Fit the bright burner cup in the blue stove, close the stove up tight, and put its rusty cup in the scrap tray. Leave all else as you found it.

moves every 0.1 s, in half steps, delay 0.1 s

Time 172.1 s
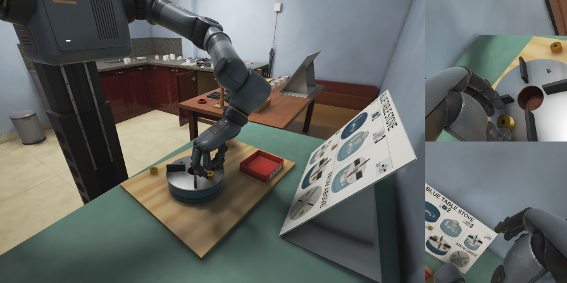C528 R517466376500600501583501444096t517487622i529606623m506607625r482607621e422442347 L498579364500600500587500549028t516476624i525431624m506431625r487460567e495504453

L500502500
L500512500
L498524501t500496500i500502500m500503500
L498522501t500494500i500504500m500506500
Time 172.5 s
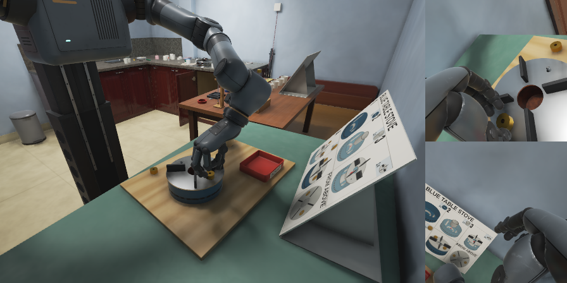C528 R517466376500600501583501444096t517487622i529606623m506607625r482607621e422442347 L498580364500600500587500549028t516476624i525431624m506431625r487460567e495505452

L500514500
L500506500t500495500i500504501m500506500
Lt500500499i500504500m500501499
Li500505500
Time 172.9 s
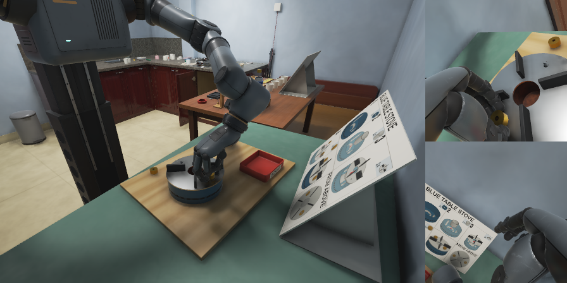C528 R517466376500600501583501444096t517487622i529606624m506607625r482607621e422442347 L497584364500600500587500549018t517471624i525435625m506436625r487460567e494507452

L500502500500496500500t501492498i500503499m500504498r500500499
L500502500500476500500t502484496i500505498m500508498r500500497
L501500502499452498500t502483496m500508498
L501500502499434498500i500506498r500500497e527494565
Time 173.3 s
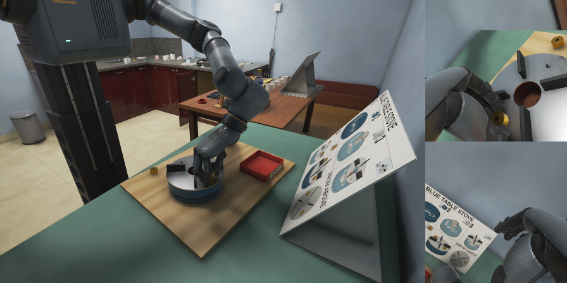C528 R517466375500600501583501444096t517487622i529606623m506607625r482607621e422442347 L498584364500600500581500559016t517470623i525437625m506437625r487460565e496507457

L500502500499426498500r500500497
L500502500500424500500t502483495i499509497m500509496r500500497
L498502501500424500500t502481494i499510497m500510496r500500497e503514556
L498502501500424500500r500500497
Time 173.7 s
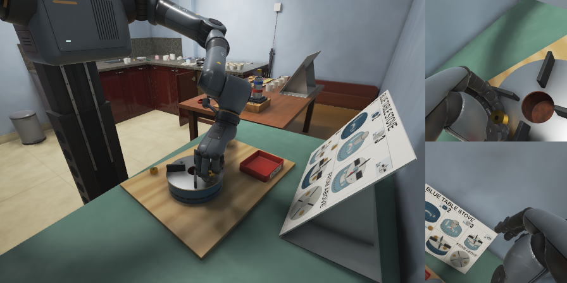C528 R517466376500600501583501444096t517487622i529606624m506607625r482607621e422442347 L497584364500600501545499589015t517469623i525436625m506437625r487460562e499505467

L497502499498424501500e477556542
L496502499497418499500r500499497
L495500498499404498500
L497500497499394498500
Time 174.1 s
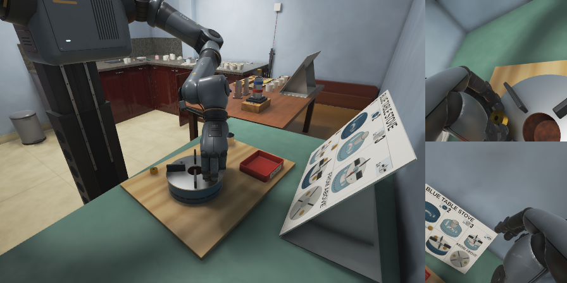C528 R517466376500600501583501444096t517487622i529606623m506607625r482607621e422442347 L497584365499600500481500598015t516469623i525437624m506437625r487459558e492520476

L497500497499386498500r500499499
L497500497501380497500e433560439
L499498496501380497500
L499498496501378497500e434524400
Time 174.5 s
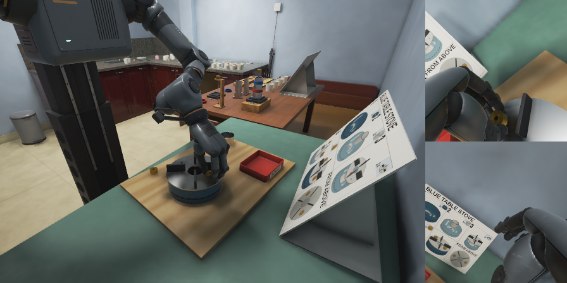C528 R517466376500600501583501444096t517487622i529606623m506607625r482607621e422442347 L497584364499600500420499560015t515469623i525437624m506437625r487458557e482532470

L499498496501380497500e437506391
L499496496503390497500
L497496497502414499500t505481494r500499499
L497496499502442499500t503489497i500505499m500506498r500499500
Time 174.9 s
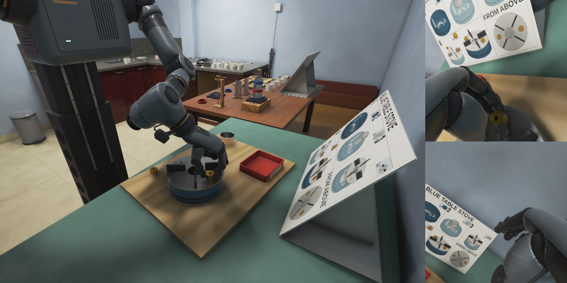C528 R517466376500600501583501444096t517487622i529606624m506607625r482607621e422442347 L497584364500600499404500471015t515469623i525437624m506437625r487458557e466534446

L497496499502474499500t500499500i500501500m500501500r500500501
Lt500501500i500499500m500499500r500501501
L498496501t500502500i500499500m500499500r500501500
Lt500502499i500498499m500498499
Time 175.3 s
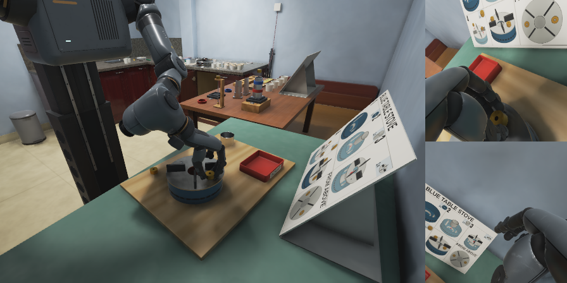C528 R517466376500600501583501444096t517487622i529606623m506607625r482607621e422442347 L497584364500600499411500454018t515470624i525435625m506435626r487458557e463533442

Lt500502499i500498499m500498499
Lt501505500i500495500m500495499r500501503
Lt501504500r500501505
Lt501503501i500498501m500498500r500501507
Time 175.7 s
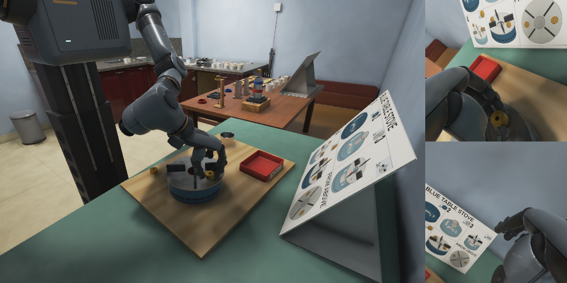C528 R517466376500600501583501444096t517487622i529606624m506607625r482607621e422442347 L497583364500600500411500454025t515474623i525432624m506432625r487459558e463533442

Lr500501506
L498496501500510500500t501500500i500501500r500500505
L498488501500534500500
L500482500500564500500e545508560
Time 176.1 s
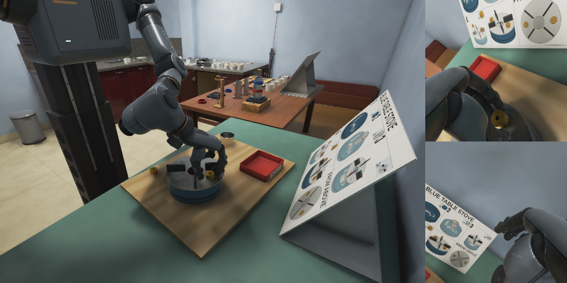C528 R517466375500600501583501444096t517487622i529606624m506607625r482607621e422442347 L497583364500600500408500460028t516475624i526431625m506431625r487460566e465534445

L501482502501592502500e565502587
L501488504501610502500e573492601
L501494504501620502500e571480604
L499498504501622502500
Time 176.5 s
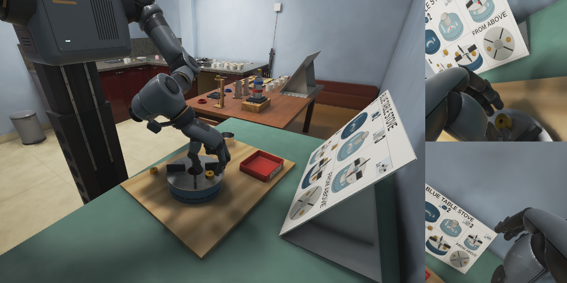C528 R517466376500600501583501444096t517487622i529606624m506607625r482607621e422442347 L497580364500600500402500518028t517475623i525431625m506431625r487460566e476533459

L499500503499620503500e565452581
L501500502499618503500
L504498501499614503500
L504498501499606503500
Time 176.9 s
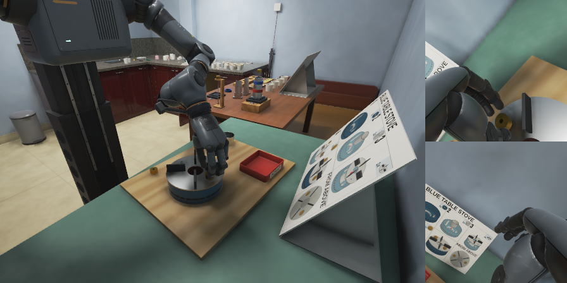C528 R517466376500600501583501444096t517487622i529606624m506607625r482607621e422442347 L497580365501600501461499592028t517475623i525431625m506431625r487460566e493520477

L504498501499594503500
L506498500499584503500
L506496498499580504500
L504496499501580502500
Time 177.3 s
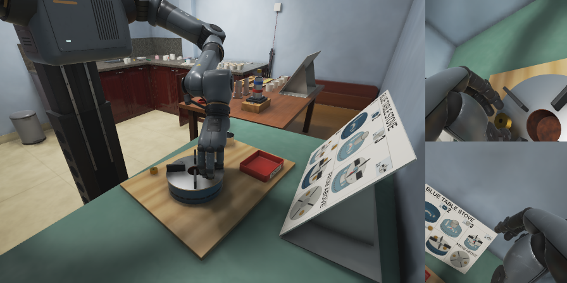C528 R517466376500600501583501444096t517487622i529606623m506607625r482607621e422442347 L497580365501600500528499596028t517475623i525431625m506431625r487460566e500505471

L501496497501582502500
L499496498501580504500
L499496496499572504500
L499496496499554503500
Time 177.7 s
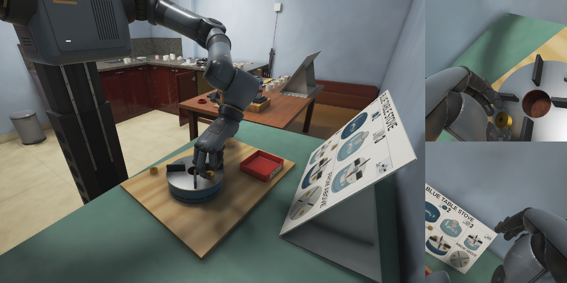C528 R517466376500600501583501444096t517487622i529606624m506607625r482607621e422442347 L498580365501600500572499569028t517475623i525431625m506431625r487460566e498505461

L497498499501528502500
hold
L498498501502502499500
hold
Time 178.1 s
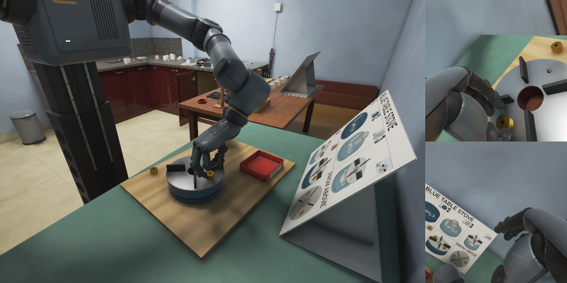C528 R517466375500600501583501444096t517487622i529606623m506607625r482607621e422442347 L497579364500600500587501549028t517475623i525431625m506431625r487460566e495505453

hold
L502512499
L502524499t500498500i500504500m500503500
L500522500t500496500i499506500m500505500
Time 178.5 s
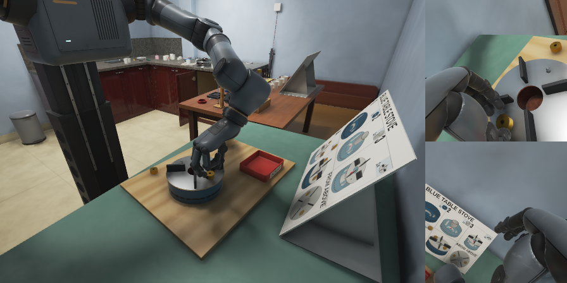C528 R517466376500600501583501444096t517487622i529606624m506607625r482607621e422442347 L498581364500600500587500549028t517475623i525431625m506431625r487460566e494506452

L500514500m500505500
Lt500496501i499506500m500505500
Li500501500m500505500
Lt500496500m500501500
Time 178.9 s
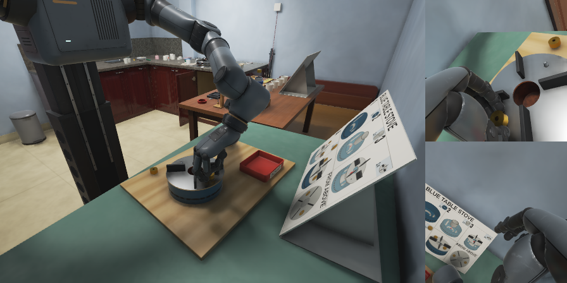C528 R517466376500600501583501444096t517487622i529606624m506607625r482607621e422442347 L497583364500600500587500549019t517472623i525436625m506436625r487460566e493507451

L503502501500496500500t500496499i500505499m500502499
L503502501500474500500t501489496i499509497m500505497r500500498
L501502502500452500500t501487496i499511497m500507497r500500497e522498554
L503502501499434498500t501486495i499511496m500507497
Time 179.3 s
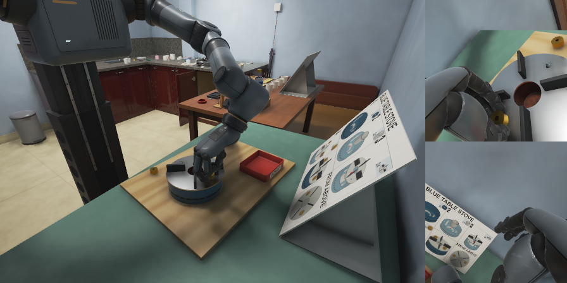C528 R517466375500600501583501444096t517487622i529606623m506607625r482607621e422442347 L498584364500600500583500555017t517470624i525436625m506437625r487460566e494508454

L503502501499424498500t502484495i499511496m500508497r500500497
L503502501499420498500t502483494i499512496m500508497r500500497
L501502502498420501500e504516558
L500502500498422501500r500500497
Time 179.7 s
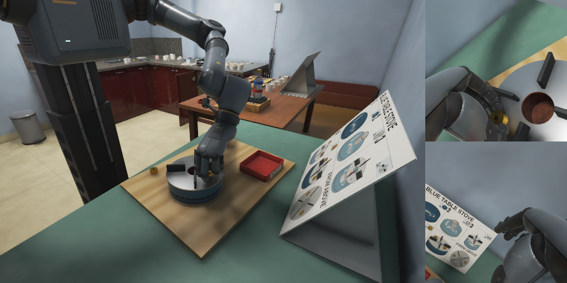C528 R517466376500600501583501444096t517487622i529606624m506607625r482607621e422442347 L497584364501600501538499592015t516469623i525437625m506438624r487459562e499507470

L500502500498420501500e473560544
L497500499499412498500
L497500499499402498500t503483495r500499498
L497500499499390498500
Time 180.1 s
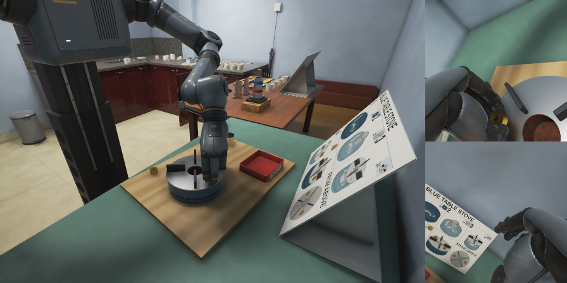C528 R517466376500600501583501444096t517487622i529606623m506607625r482607621e422442347 L497584364499600501486499599015t516469623i525437625m506438624r487459559e494517476

L499500498499384498500e433574460
L499498498499378498500r500499498
L499498498501378496500e431540414
L499498498501378497500e438516399
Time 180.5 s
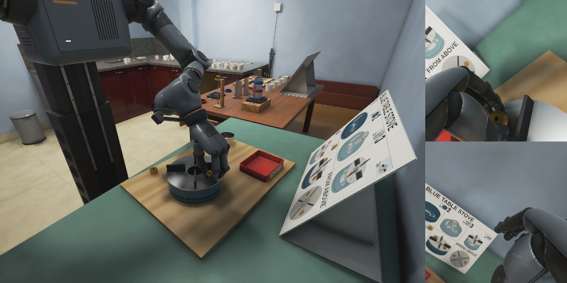C528 R517466376500600501583501444096t517487622i529606624m506607625r482607621e422442347 L497584364499600500417499556015t516469623i525437625m506438624r487458558e480533469

L499496496501380497500
L499496498501394497500
L497496499501418497500i499510497r500499500e454482419
L497496499501450497500t502492498i500505499m500503499
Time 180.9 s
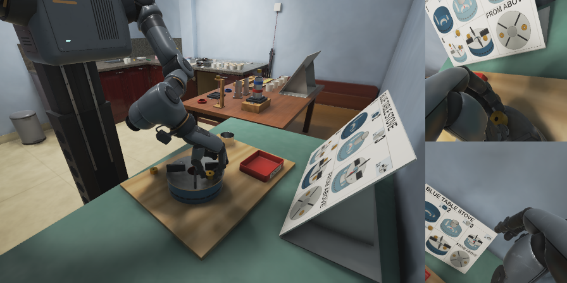C528 R517466376500600501583501444096t517487622i529606623m506607625r482607621e422442347 L498584364499600500403499476015t516470623i525438625m506438624r486458556e467535449

L497496499502478499500t500501500i500501500m500501500r500501500
L497494499500494500500i500499500m500499500r500501500
L497496499t500502500i500499499m500499499
Lt500502500i500498499m500498499
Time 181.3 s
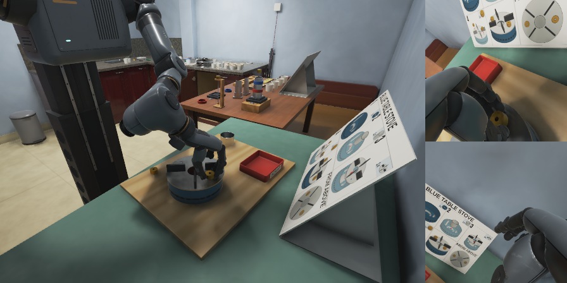C528 R517466376500600501583501444096t517487622i529606624m506607625r482607621e422442347 L498584364500600500411500454018t516471623i525436625m506437625r487458556e463532442

Lt500504500i500497499m500497499
Li500495500m500495500r500501504
Lt501503500m500495500r500501505
Lt501501500r500500507
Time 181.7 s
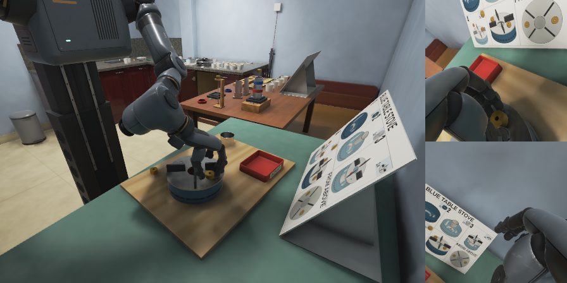C528 R517466376500600501583501444096t517487622i529606624m506607625r482607621e422442347 L497583364500600500411500454026t516475623i525432624m506432624r487459558e463532442

Lm500499500r500501506
L500494500500514500500i500501500m500501500r500501505
L498486501500534500500
L499482503500562500500r500500502
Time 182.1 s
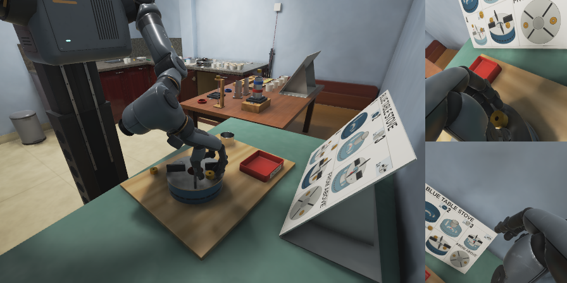C528 R517466375500600501583501444096t517487622i529606624m506607625r482607621e422442347 L497583363500600500409500458028t517476623i526430625m506430624r487460565e464533443

L501482504501586502500e559508581
L501488504501600502500e567496593
L501494504501606502500e565486593
L499500503501606502500
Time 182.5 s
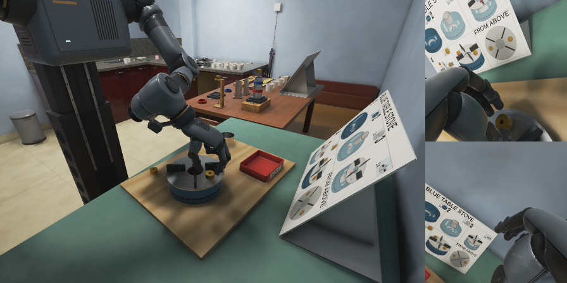C528 R517466376500600501583501444096t517487622i529606624m506607625r482607621e422442347 L497579364500600500403500524027t517476623i525431625m506431624r487460567e478533463

L499502503499608503500e558464579
L501500502499606503500
L503500501499606503500
L503500501499604503500e557426524
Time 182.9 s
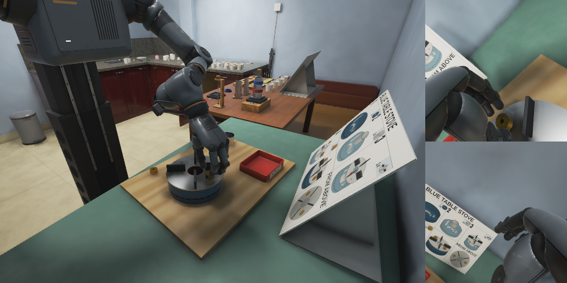C528 R517466376500600501583501444096t517487622i529606624m506607625r482607621e422442347 L497579364501600501449499586027t517476623i525431625m506431624r487460567e490524476

L504498501499596503500
L506498500499590503500
L506498500499586503500
L506496498499584503500
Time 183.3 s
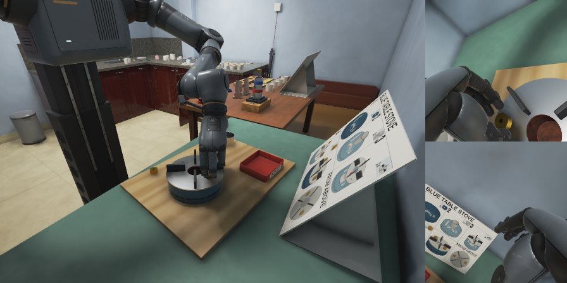C528 R517466376500600501583501444096t517487622i529606624m506607625r482607621e422442347 L497580365501600501517499599027t517476623i525431625m506431624r487460567e499508473

L503496497501584502500
L501496497501590504500
L499494496501586504500
L497496497499570504500
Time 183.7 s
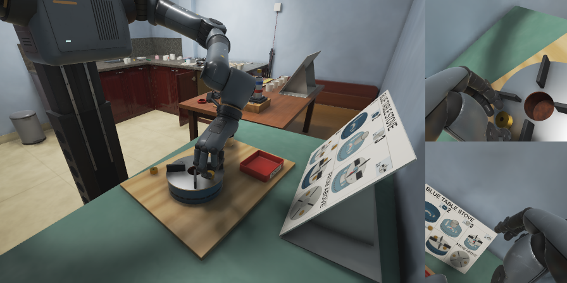C528 R517466376500600501583501444096t517487622i529606624m506607625r482607621e422442347 L498580365501600500566499575027t517476623i525431625m506431624r487460567e498505463

L497496499501548502500
L498498501501524502500
hold
L500498500
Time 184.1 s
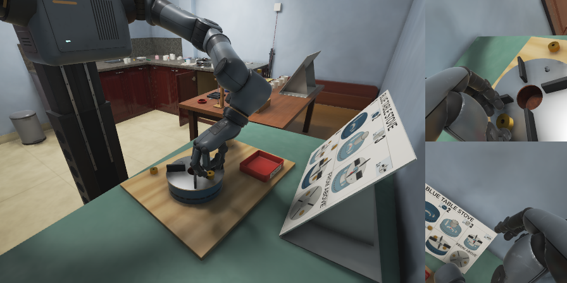C528 R517466375500600501583501444096t517487622i529606623m506607625r482607621e422442347 L498579364500600499589500546027t517476623i525431625m506431624r487460567e495506452

hold
L499506498
L499516498
L498522501t500496500i500504500m500504500
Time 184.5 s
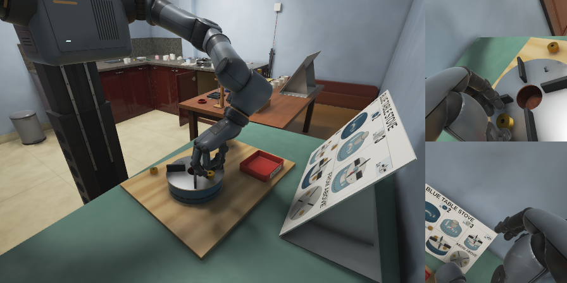C528 R517466376500600501583501444096t517487622i529606624m506607625r482607621e422442347 L498580364499600500589501546027t517476623i525431625m506431624r487460567e494506452

L501518502
L500512500t500496500i500505500m500504500
L500504500t500496500i500500501m500504500
Li500499500m500504500
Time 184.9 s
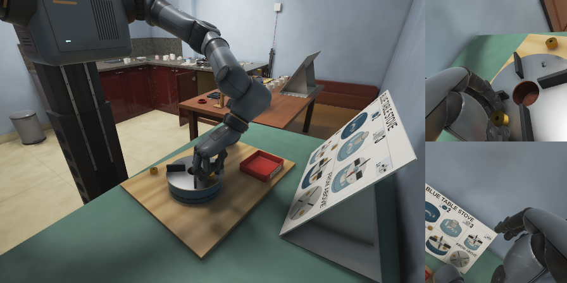C528 R517466376500600501583501444096t517487622i529606624m506607625r482607621e422442347 L497583364499600500589501546020t517472623i525435625m506435624r487460567e493508450

Lt500501500m500504500
L500500500501488497500t500496499i500506498m500502499r500500499
L500500500501466497500t501488497i499509498m500505498r500500497
L501500502500444500500t502484496i499511498m500506497e524498561
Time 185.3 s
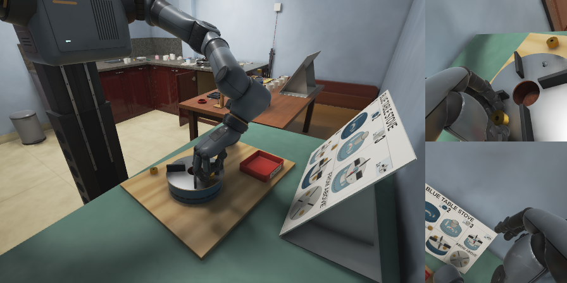C528 R517466375500600501583501444096t517487622i529606623m506607625r482607621e422442347 L498583364500600500586499551018t517471623i525435624m506437624r487460566e494508454

L501502502500426500500t502487496i499508498m500505498r500500497
L501502502499420498500t502486495i499509497r500500497
L501502502497418499500t502484495i499511497m500506497r500500497e512506568
L498502501498420501500m500507497r500500497e496528561
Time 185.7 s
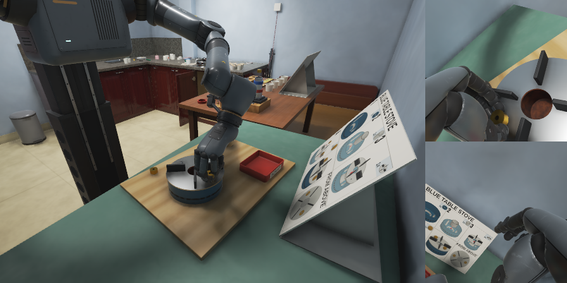C528 R517466376500600501583501444096t517487622i529606623m506607625r482607621e422442347 L498583364501600501554499584015t516469623i525435625m506438624r487460563e498507465

L498500501498422501500r500500497
L497500499499418498500t503484495
L497500499499406498500r500499497
L497500499499396498500
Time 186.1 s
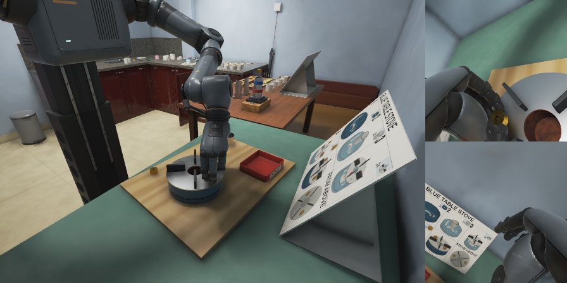C528 R517466376500600501583501444096t517487622i529606623m506607625r482607621e422442347 L497583364499600501489499599015t516469623i525436625m506438624r487460559e493519476

L497500497499388498500
L497500497501382496500
L497498497501380496500t504483495r500499499
L499498496501378497500e433532407
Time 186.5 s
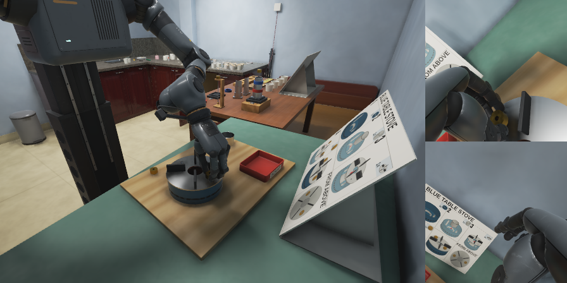C528 R517466376500600501583501444096t517487622i529606623m506607625r482607621e422442347 L497583364499600500420500559015t516469623i525436625m506438624r487459557e478534468

L499498496501378497500e441508394
L499496496501384497500
L499496496503406497500
L497496497504434499500t503488497i499507498m500504499
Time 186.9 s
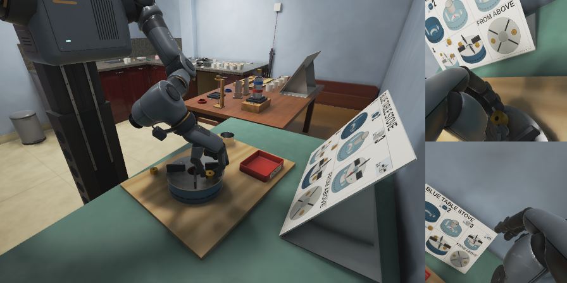C528 R517466376500600501583501444096t517487622i529606623m506607625r482607621e422442347 L498584364500600499402499478015t516469623i525436625m506438624r486458556e466535448

L497496499502464499500t501496499i500502499m500501499
L497496499t500501500i500499500m500500499
Lt500502500i500499500m500499499
Lt500502500i500499500m500498500
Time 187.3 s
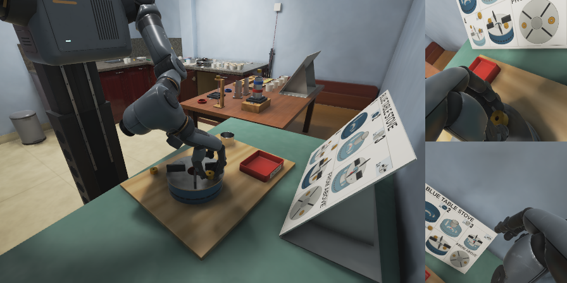C528 R517466376500600501583501444096t517487622i529606623m506607625r482607621e422442347 L497584364500600500410500457018t515471623i525435625m506437624r486458556e463533443

Lt500502500i500498500m500498500
Lt500504500i500496500m500496500
Lt500503500i500496500
L500500500i500498500m500498500
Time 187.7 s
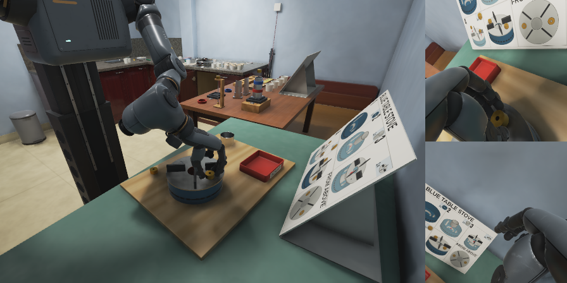C528 R517466376500600501583501444096t517487622i529606623m506607625r482607621e422442347 L497583364500600500410500457023t515473623i525432625m506434624r486458556e463533443

Lt501501500m500499500r500501504
L500498500500506500500r500501505
L500490500500528500500m500499500r500500506e523504528
L501482502500554500500r500501506e540508553
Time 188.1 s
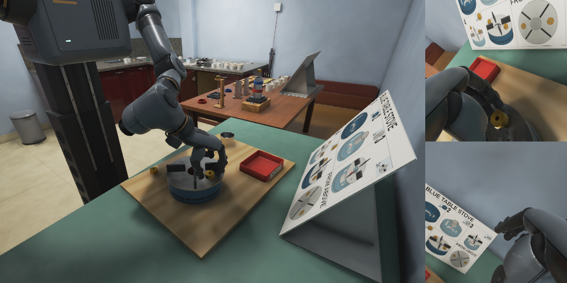C528 R517466375500600501583501444096t517487622i529606624m506607625r482607621e422442347 L497583363500600500408500461027t516475623i526430625m506432624r487459560e465534445

L501482504501584502500r500501505e557508582
L499486504501606502500e568500599
L499492504501618502500r500500502e571486602
L499498503501620502500r500500501e567470597
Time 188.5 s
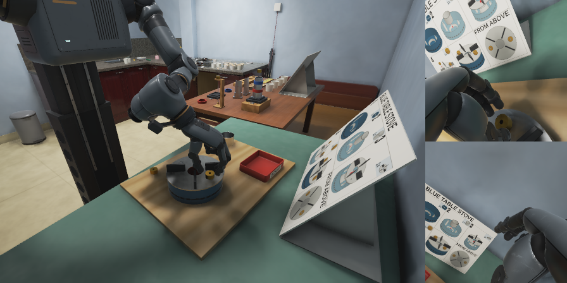C528 R517466375500600501583501444096t517487622i529606623m506607625r482607621e422442347 L497579364500600500401500515027t516475623i526430625m506432624r487460566e474534458

L501500502499620503500
L503500501499618503500
L503500501499612503500e563428539
L503498501499606503500
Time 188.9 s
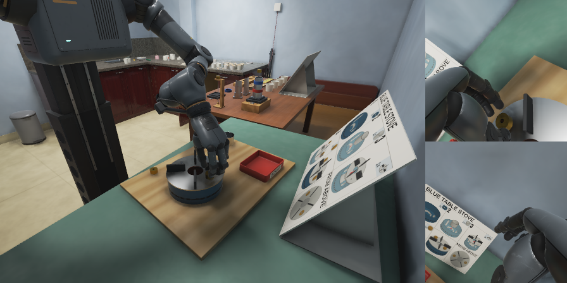C528 R517466376500600501583501444096t517487622i529606623m506607625r482607621e422442347 L497579364501600501459499591027t516475623i526430625m506431624r487460566e491522477

L506498500499596503500
L508498499499588504500
L506498500499584504500
L503496497501584502500
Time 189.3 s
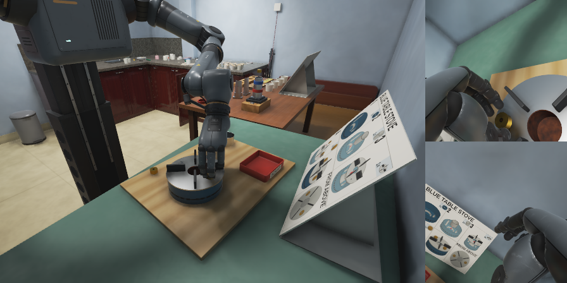C528 R517466376500600501583501444096t517487622i529606623m506607625r482607621e422442347 L497580365501600501520499598027t516475623i526430625m506432624r487460566e499509474

L501494496501586502500
L499494496499586504500
L499496496499576504500
L497498499501558502500
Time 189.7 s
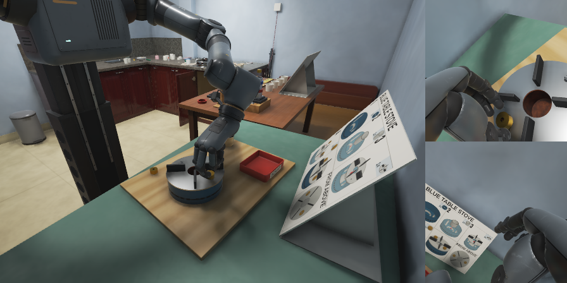C528 R517466376500600501583501444096t517487622i529606623m506607625r482607621e422442347 L498579364500600499578500563027t516475623i526430625m506431624r487460566e496506457

L497498499503532501500
hold
L500498500500500500500
hold
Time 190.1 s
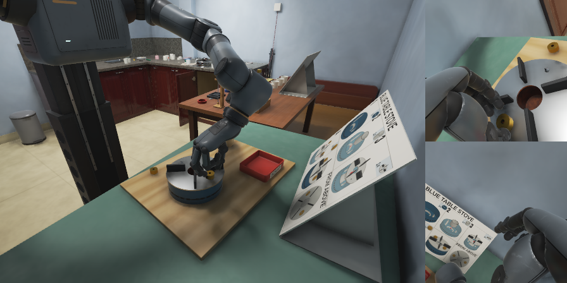C528 R517466375500600501583501444096t517487622i529606623m506607625r482607621e422442347 L497579364500600500589500545027t516475623i526430625m506432624r487460566e494506452

hold
L500512500
L500524500t500498500i500505499m500501500
L500522500t500496500i499507499m500504500
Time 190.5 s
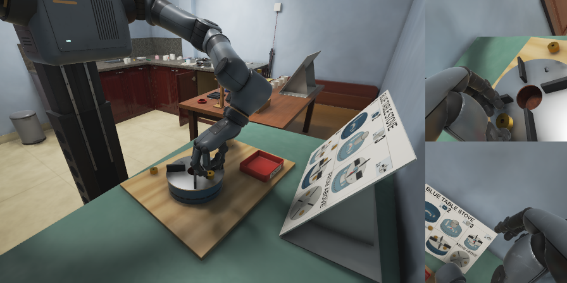C528 R517466376500600501583501444096t517487622i529606623m506607625r482607621e422442347 L498580364500600500589500546027t516475623i526430625m506432624r487460566e494506452

L500514500m500504501
Lt500496500i500499500m500504501
Lt500497500i500499500m500504500
Lt500499500m500505500
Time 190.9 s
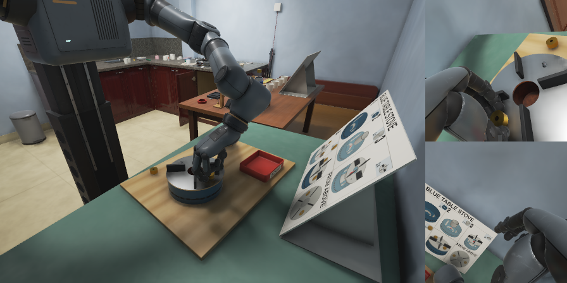C528 R517466376500600501583501444096t517487622i529606623m506607625r482607621e422442347 L497583364500600500589500546020t516472623i525435625m506435625r487460566e493508451

L500500500500496500500t501499499i500502499m500502499
L500502500500476500500t501493498i500505499m500504498r500500498
L500502500500454500500t502486496i499508498m500507497r500500497
L501500502499432498500t502482495i499509498m500508497e527498569
